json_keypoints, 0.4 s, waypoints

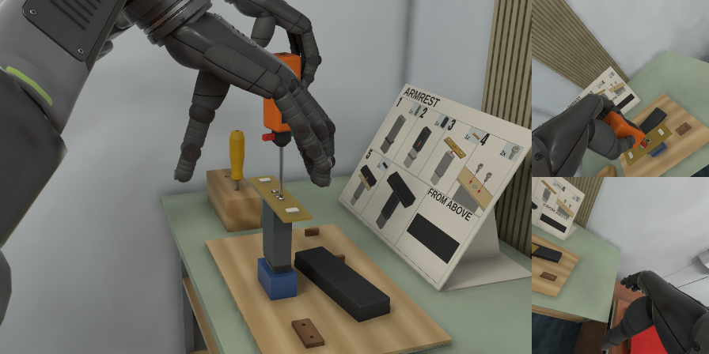R 555 -63 1061, 0 0 -100, 100 0 0, 96, tips 15 -12 123, 21 106 124, 4 106 125, -13 107 122, -28 104 102. L 622 278 1069, 0 -1 -100, -99 -12 0, 35, tips 23 -22 124, 19 -74 126, 4 -70 125, -12 -64 120, -27 -68 109. Camera 527 -570 1236, 8 94 -34, 100 -8 0
{"right": {"points": [555.6, -62.7, 1180.8, 497.5, -62.9, 1060.9, 613.5, -62.9, 1060.7], "thumb": [14.9, -11.9, 123.1], "index": [21.1, 105.6, 124.2], "middle": [3.9, 106.2, 125.3], "ring": [-12.6, 106.7, 121.6], "little": [-28.2, 104.4, 102.2]}, "left": {"points": [621.6, 280.0, 1189.0, 594.9, 275.1, 1068.9, 649.2, 281.5, 1069.0], "thumb": [22.8, -22.4, 123.9], "index": [18.8, -74.1, 125.6], "middle": [3.9, -70.0, 125.2], "ring": [-12.1, -64.5, 119.7], "little": [-27.5, -67.6, 109.2]}}

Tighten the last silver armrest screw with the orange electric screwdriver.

{"right": {"points": [556.0, -62.7, 1180.1, 497.8, -62.9, 1060.2, 613.8, -63.0, 1060.0]}, "left": {"points": [623.7, 281.9, 1195.0, 605.6, 272.5, 1075.0, 642.7, 288.0, 1074.9], "thumb": [7.1, -58.0, 110.1], "index": [20.6, -49.8, 118.6], "middle": [4.9, -63.6, 122.8], "ring": [-11.5, -60.1, 118.1], "little": [-27.4, -67.4, 109.2]}}
